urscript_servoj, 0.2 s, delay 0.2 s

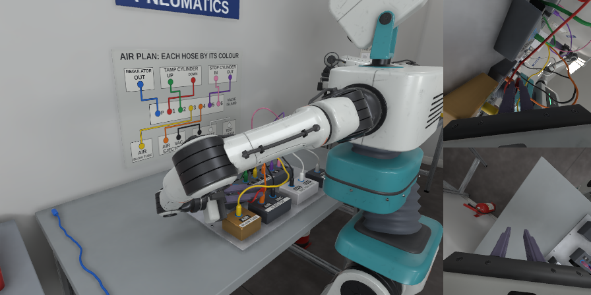R joints 121 78 -109 102 -81 100 -3, 401 -439 172, 0 0 -100, -46 89 0, 36. L joints 62 75 -101 93 -14 86 5, 267 225 79, -36 -93 -9, 62 -31 73, 11. Torso joints 373. Base. Camera -166 798 462, 67 -66 -33, -70 -71 1
servoj([2.1139, 1.3663, -1.9066, 1.7884, -1.4208, 1.7388, -0.0591]) # right
rq_move(184) # right
servoj([1.0767, 1.3104, -1.7700, 1.6213, -0.2513, 1.4959, 0.0922]) # left
rq_move(233) # left
set_torso([0.373])
set_base([0.000, 0.000, 0.0000])

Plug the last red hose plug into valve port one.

servoj([1.0778, 1.3057, -1.7660, 1.6053, -0.2467, 1.5116, 0.0935]) # left
rq_move(255) # left
set_base([0.000, 0.000, 0.0001])
